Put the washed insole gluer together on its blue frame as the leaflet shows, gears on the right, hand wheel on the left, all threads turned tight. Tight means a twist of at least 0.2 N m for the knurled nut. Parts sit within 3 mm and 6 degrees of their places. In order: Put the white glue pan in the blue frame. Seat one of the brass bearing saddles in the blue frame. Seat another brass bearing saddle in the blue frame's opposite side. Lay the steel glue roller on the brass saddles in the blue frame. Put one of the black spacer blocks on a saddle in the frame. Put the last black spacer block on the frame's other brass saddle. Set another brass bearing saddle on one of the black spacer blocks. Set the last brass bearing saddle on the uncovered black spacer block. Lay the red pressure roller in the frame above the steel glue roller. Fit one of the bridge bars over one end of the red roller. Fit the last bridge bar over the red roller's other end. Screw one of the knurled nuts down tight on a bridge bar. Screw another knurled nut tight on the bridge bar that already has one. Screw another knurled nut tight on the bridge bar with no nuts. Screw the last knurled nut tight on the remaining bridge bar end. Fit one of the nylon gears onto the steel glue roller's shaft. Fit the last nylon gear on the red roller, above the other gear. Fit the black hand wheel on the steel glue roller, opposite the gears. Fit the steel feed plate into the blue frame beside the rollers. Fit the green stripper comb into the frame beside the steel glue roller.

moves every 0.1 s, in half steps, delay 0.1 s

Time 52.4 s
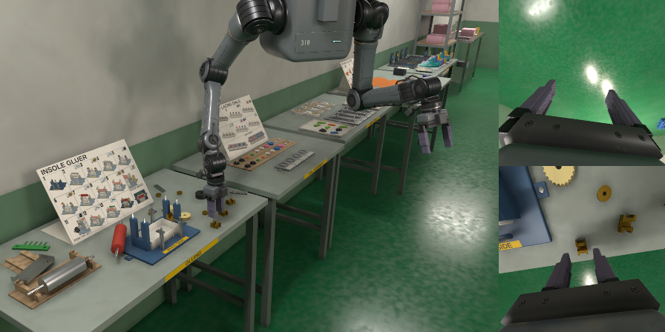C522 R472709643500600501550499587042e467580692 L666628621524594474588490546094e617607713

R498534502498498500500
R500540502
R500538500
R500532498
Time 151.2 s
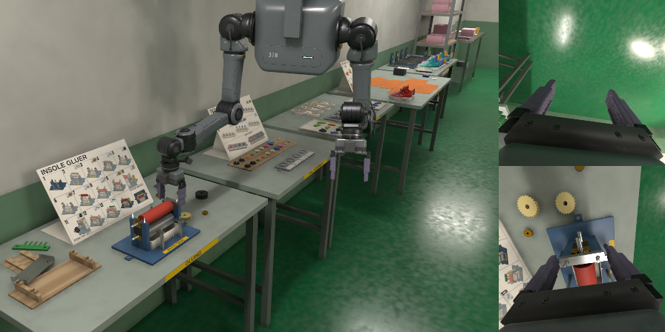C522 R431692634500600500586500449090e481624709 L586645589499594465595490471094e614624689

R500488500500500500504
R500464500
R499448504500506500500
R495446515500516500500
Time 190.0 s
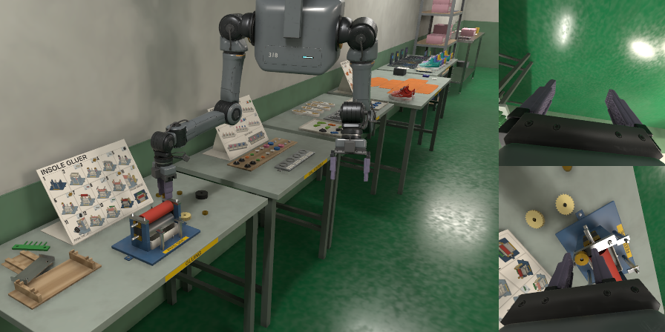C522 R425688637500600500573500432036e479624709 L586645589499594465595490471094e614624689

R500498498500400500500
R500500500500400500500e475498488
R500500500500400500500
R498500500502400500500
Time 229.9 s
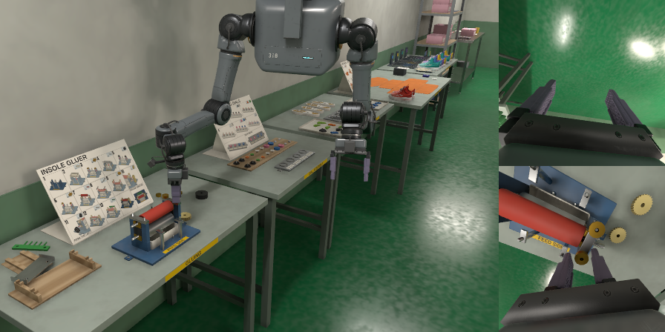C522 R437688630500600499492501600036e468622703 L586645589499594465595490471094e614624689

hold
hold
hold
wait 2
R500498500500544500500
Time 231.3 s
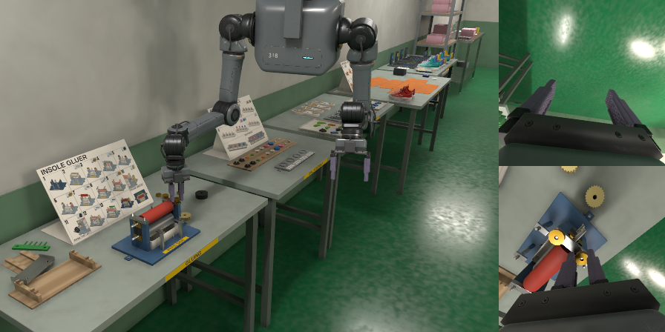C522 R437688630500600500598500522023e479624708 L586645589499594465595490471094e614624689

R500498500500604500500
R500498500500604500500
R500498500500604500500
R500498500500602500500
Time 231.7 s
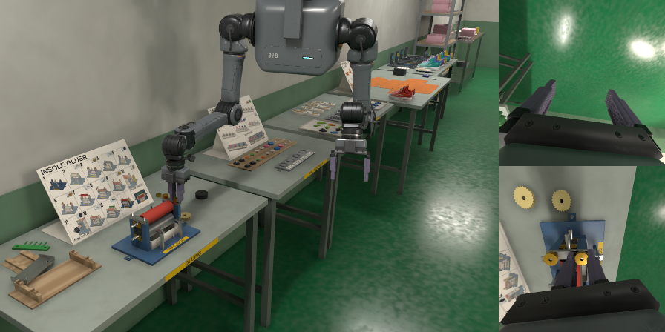C522 R437688630500600500583500445023e480625709 L586645589499594465595490471094e614624689

R500498500500602500500
R500498500498602500500
R500498500498602500500
R500498500500604498500
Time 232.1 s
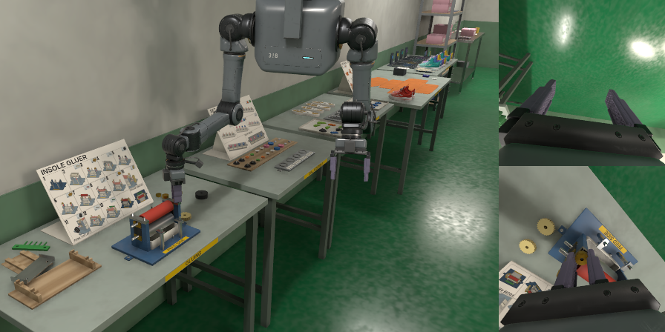C522 R437688630499600500519500402023e481625708 L586645589499594465595490471094e614624689

R500498500500604498500
R500498500500602500500
R500498500500602500500
R500498500500604500500
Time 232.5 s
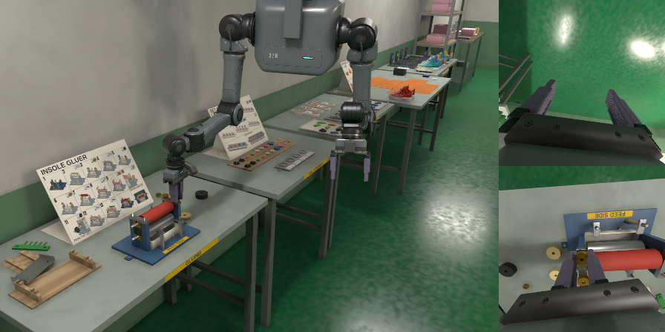C522 R437688630500600500443500418023e481624705 L586645589499594465595490471094e614624689

R500498500500602500500
R500498500500602500500
R500498500500602500500
R500500500498604500500
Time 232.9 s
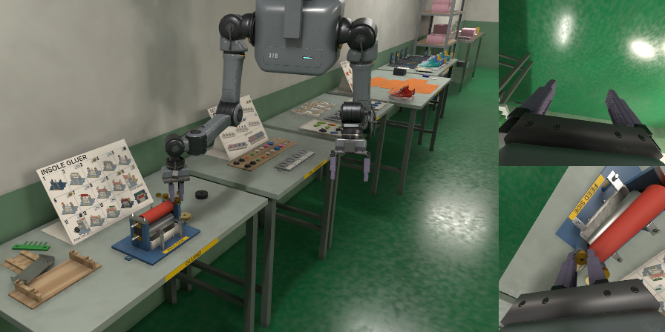C522 R437688630500600500404500474023e481624701 L586645589499594465595490471094e614624689

R500500500498604500500e511492470
R500500500500602500500e505496485
R500500500500594500513e502498498
R500500500500558500500
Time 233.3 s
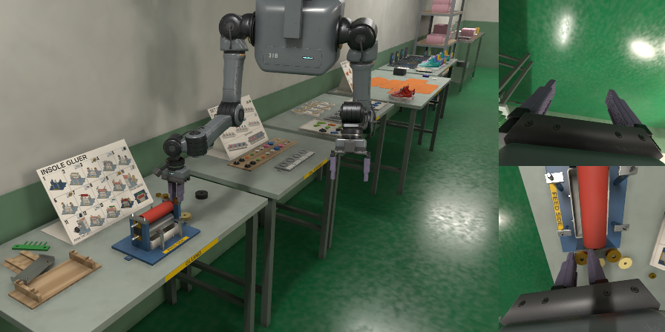C522 R437688630500600500419500558023e483622695 L586645589499594465595490471094e614624689

R500500500500520500500
hold
hold
hold
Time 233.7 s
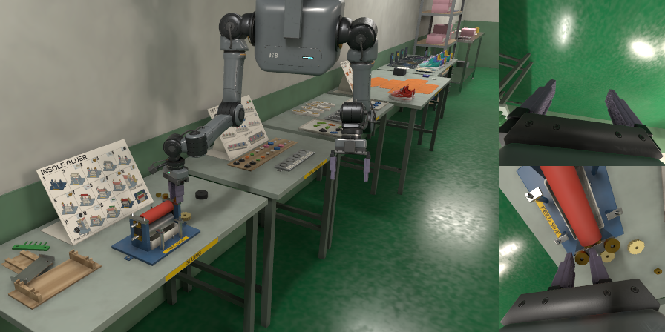C522 R437688630500600500430500572036e483622694 L586645589499594465595490471094e614624689

R500498500500492500500
R500498500500456500500
R498500502500418500500
R500502502500402500500
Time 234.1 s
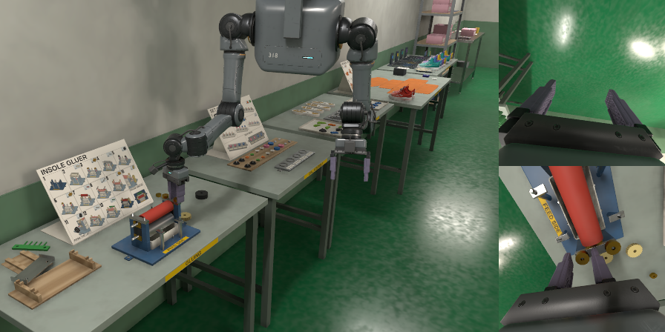C522 R437688630500600500415500553036e482623698 L586645589499594465595490471094e614624689

R500500500500398500500
R500500500500398498500
R500500500500400498500
R500500500498400500500
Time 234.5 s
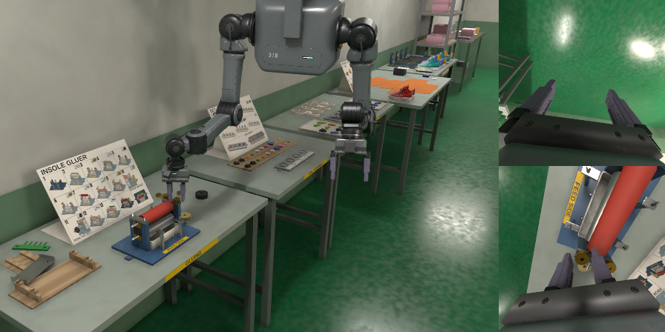C522 R437688630500600500402500478036e481624704 L586645589499594465595491471094e614624689

R500500500498398500500
R500500500500400500500
R500498500500400500500
R500500500500400500500
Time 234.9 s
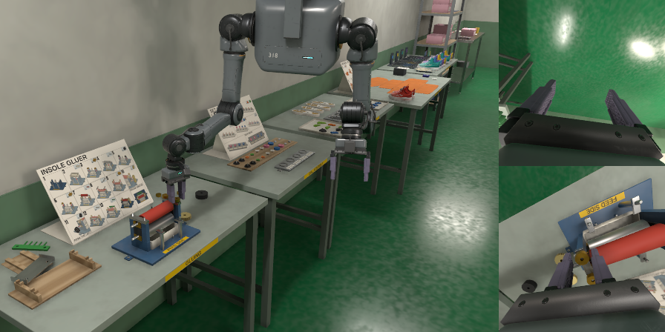C522 R437688630500600500447500415036e481624708 L586645589499594465595491471094e614624689

R500500500500400500500
R500500500500398500500
R500500500500398498500
R500500500500400498500
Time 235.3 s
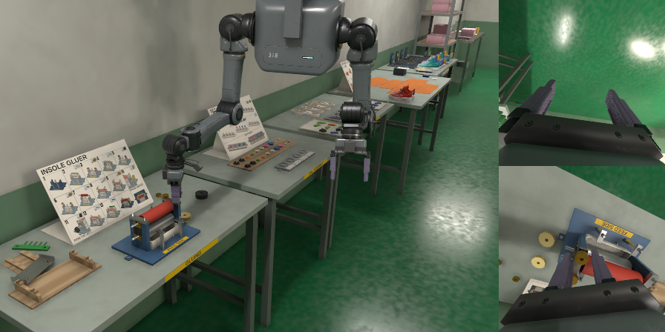C522 R437688630499600500522500403036e481624709 L586645589499594465595491471094e614624689

R500500500500400500500
R500500500500400500500
R500500500500400500500
R500500498500400500500
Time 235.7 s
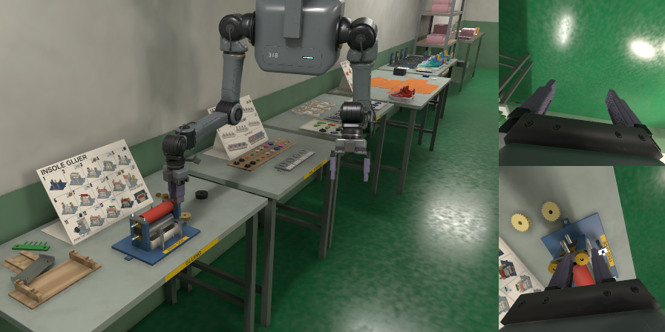C522 R437688630500600500584500447036e480624709 L586645589499594465595490471094e614624689

R500500500500398500500
R500500500500398500500e481498485
R500500500500400500500
R498498500500400500500
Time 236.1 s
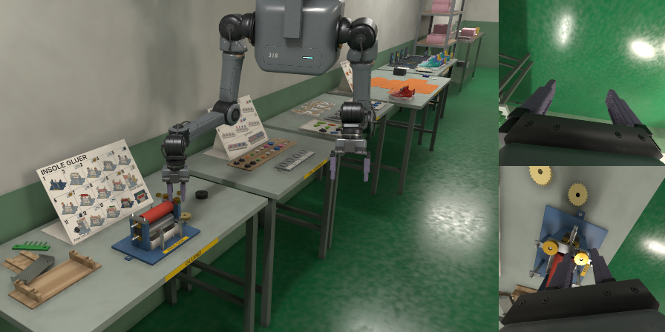C522 R437688630499600500597501522036e476624707 L586645589499594465595490471094e614624689

R500500500502400500500
R500500498502400500500
R500500500500400498500
R500500500500400498500e480494492
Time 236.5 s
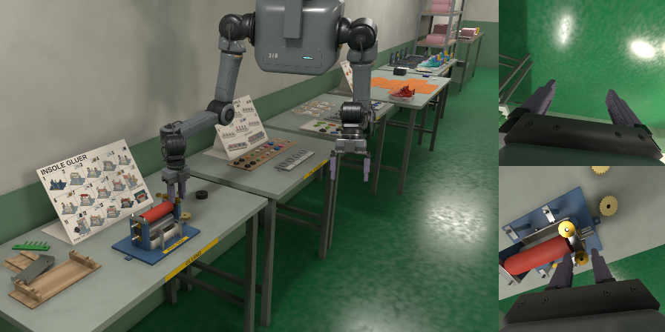C522 R437688630499600500553500585036e469623704 L586645589499594465595490471094e614624689

R500500500500406500500e489496496
R500500500500442500500
R500500500
R500500500500498500500
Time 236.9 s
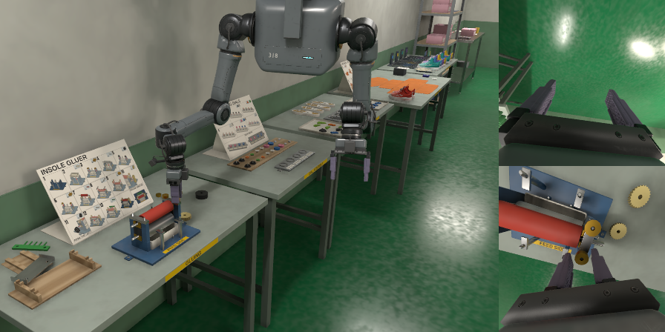C522 R437688630500600500501500600036e467622703 L586645589499594465595490471094e614624689

R502500500500500500474
hold
hold
hold
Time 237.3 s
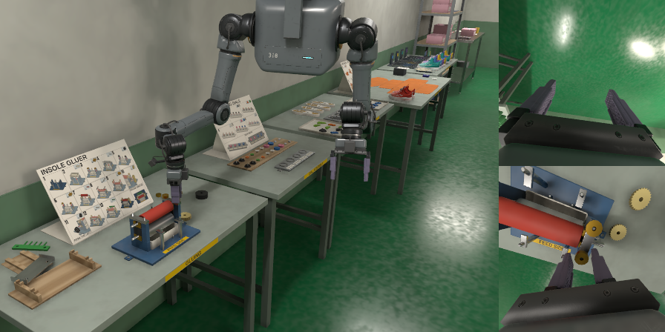C522 R437688630500600500501500600025e467622703 L586645589499594465595490471094e614624689

hold
hold
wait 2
R500500500500546500500
R500500500500590500500
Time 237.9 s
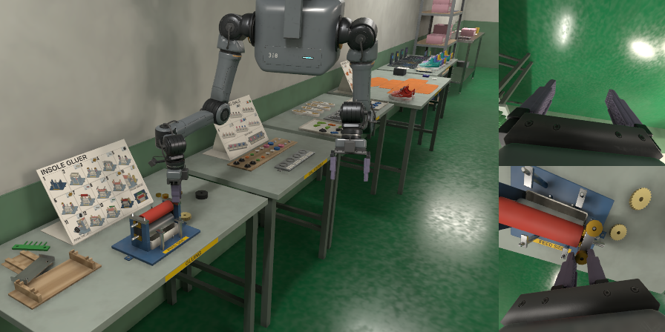C522 R437688630500600500515500599023e469622704 L586645589499594465595490471094e614624689

R500500500500602500500
R500500500500604498500
R500500500500606498500
R500500500500606500500
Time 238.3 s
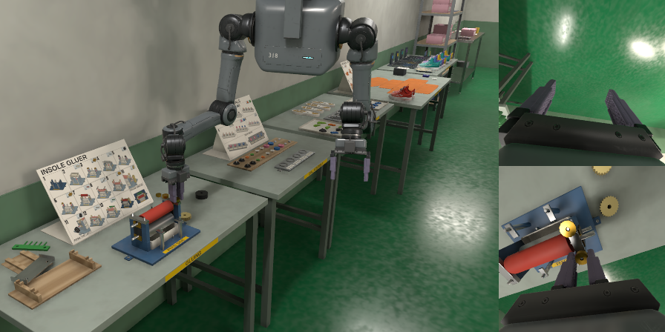C522 R437688630500600500574500567023e474624706 L586645589499594465595490471094e614624689

R500500500500604500500
R500500500500606500500
R500500500500604500500
R500500500500604500500
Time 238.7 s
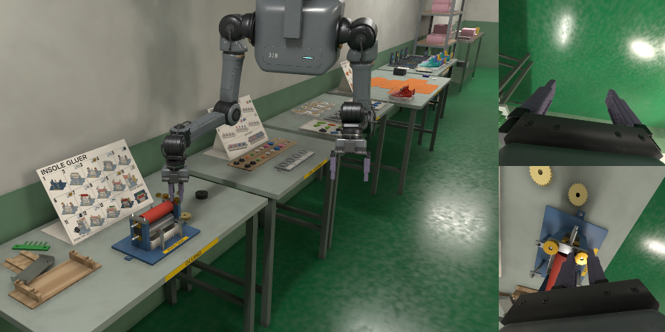C522 R437688630500600500598500482023e479624708 L586645589499594465595490471094e614624689

R500500500500604500500
R500500500498604500500
R500500500498604500500
R500500500500602500500
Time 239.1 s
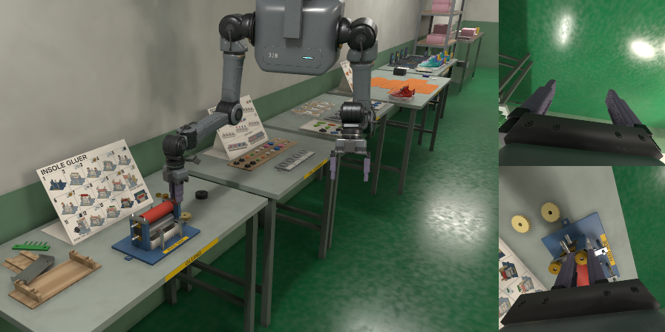C522 R437688630499600500555500417023e481625709 L586645589499594465595490471094e614624689

R500500500500602498500
R500500500500602498500
R500500500500604500500
R500500500500604500500
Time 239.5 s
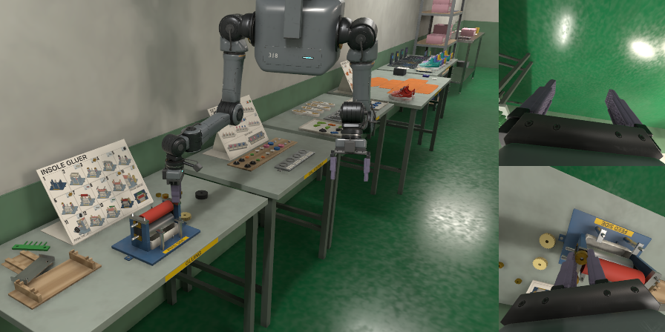C522 R437688630500600500479500402023e481624708 L586645589499594465595490471094e614624689

R500500500500604500500
R500502500500602500500
R500500500500602500500
R500500500498604500500
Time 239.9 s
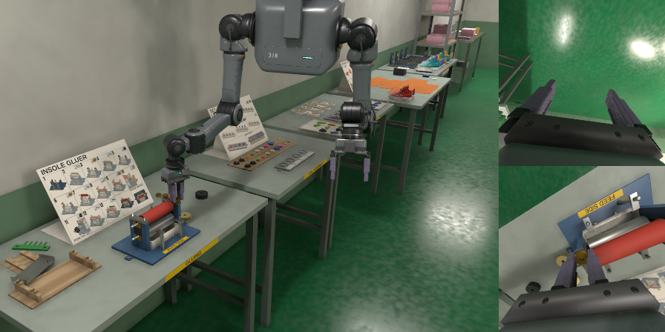C522 R437688630500600500415500447023e481624704 L586645589499594465595490471094e614624689

R500500500498604500500
R500500500500604500500
R500500500500604500500
R500500500500598500500e507494470
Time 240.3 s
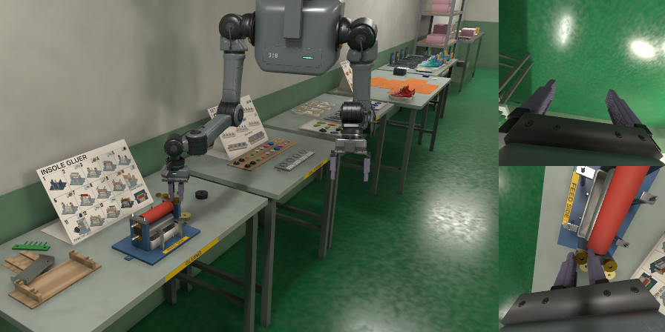C522 R437688630500600499403500523025e483623697 L586645589499594465595490471094e614624689

R500500500502560500500
R500500500502522500500
R500500500500504500500
hold
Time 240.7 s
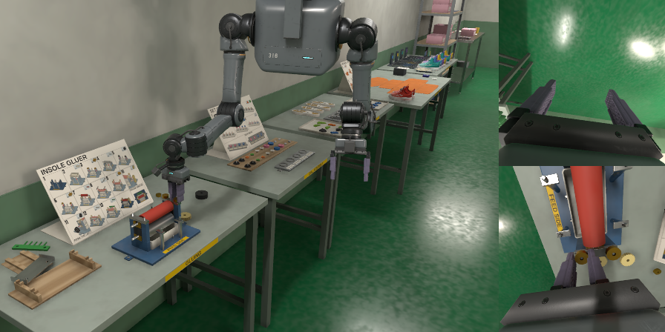C522 R437688630500600500413500549024e483622694 L586645589499594465595490471094e614624689

hold
R500500500500498500512
hold
hold
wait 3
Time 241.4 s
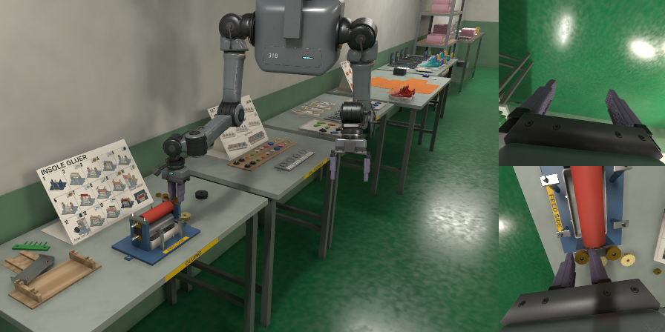C522 R437688630500600500413500549035e483622694 L586645589499594465595490471094e614624689

R498496500500500500506
R498474498e466504527
R496454503e438506550
R492454520500498500500e442504558
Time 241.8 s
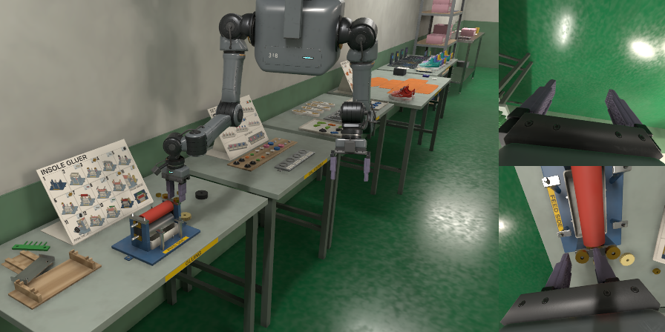C522 R437686630500600500413500549042e480623697 L586644589499594465595490471094e614624689

R487464537500494498500
R475482560500490498500
R462496580500488500500
R458508591500488500500
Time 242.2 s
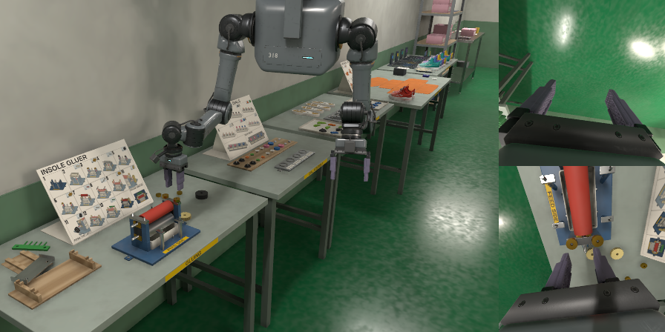C522 R432678641500600499410500544042e471624714 L586645589499594465595491471094e614624689

R457514594500486500500
R457516594500486500500
R455518594502486500500
R455522594502486500500
